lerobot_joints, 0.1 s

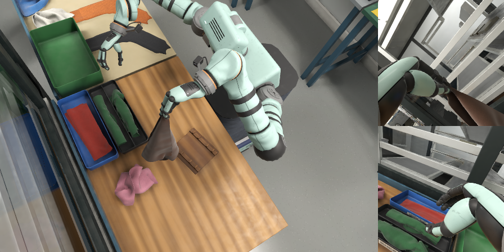R joints 102 85 -47 112 105 -67 83, 602 -158 1022, 15 54 -83, 98 6 21, 39, tips 13 14 105, 18 65 106, 4 65 106. L joints 145 72 -57 93 100 -117 87, 584 215 1266, 59 10 -80, -80 -6 -60, 0, tips 13 -37 105, 18 -42 105, 4 -34 102. Torso joints 72. Base. Camera 741 506 1938, -27 -31 -91, -87 49 8
{"right_j1.pos": 102.3, "right_j2.pos": 85.1, "right_j3.pos": -46.9, "right_j4.pos": 112.5, "right_j5.pos": 104.9, "right_j6.pos": -66.6, "right_j7.pos": 83.1, "right_grip.pos": 48, "right_thumb_x.pos": 12.7, "right_thumb_y.pos": 13.6, "right_thumb_z.pos": 104.5, "right_index_x.pos": 17.9, "right_index_y.pos": 65.1, "right_index_z.pos": 105.5, "right_middle_x.pos": 3.6, "right_middle_y.pos": 65.3, "right_middle_z.pos": 105.6, "left_j1.pos": 144.8, "left_j2.pos": 72.0, "left_j3.pos": -56.9, "left_j4.pos": 93.1, "left_j5.pos": 100.5, "left_j6.pos": -116.6, "left_j7.pos": 86.7, "left_grip.pos": 0, "left_thumb_x.pos": 13.2, "left_thumb_y.pos": -37.2, "left_thumb_z.pos": 104.9, "left_index_x.pos": 18.3, "left_index_y.pos": -42.1, "left_index_z.pos": 105.5, "left_middle_x.pos": 3.5, "left_middle_y.pos": -34.5, "left_middle_z.pos": 102.2, "t1.pos": 72.3, "forward.pos": 0.0, "left.pos": 0.0, "turn_left.pos": 0.0}

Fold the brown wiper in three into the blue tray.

{"right_j1.pos": 102.2, "right_j2.pos": 85.1, "right_j3.pos": -46.9, "right_j4.pos": 112.5, "right_j5.pos": 104.9, "right_j6.pos": -66.6, "right_j7.pos": 83.1, "right_grip.pos": 49, "right_thumb_x.pos": 12.9, "right_thumb_y.pos": 13.7, "right_thumb_z.pos": 104.5, "right_index_x.pos": 17.8, "right_index_y.pos": 65.0, "right_index_z.pos": 105.5, "right_middle_x.pos": 3.6, "right_middle_y.pos": 64.9, "right_middle_z.pos": 105.6, "left_j1.pos": 146.0, "left_j2.pos": 68.0, "left_j3.pos": -57.4, "left_j4.pos": 92.5, "left_j5.pos": 99.6, "left_j6.pos": -116.6, "left_j7.pos": 88.4, "left_grip.pos": 0, "left_thumb_x.pos": 15.8, "left_thumb_y.pos": -60.1, "left_thumb_z.pos": 94.0, "left_index_x.pos": 15.6, "left_index_y.pos": -24.7, "left_index_z.pos": 96.7, "left_middle_x.pos": 4.1, "left_middle_y.pos": -31.5, "left_middle_z.pos": 100.7, "t1.pos": 72.3, "forward.pos": 0.0, "left.pos": 0.0, "turn_left.pos": 0.0}
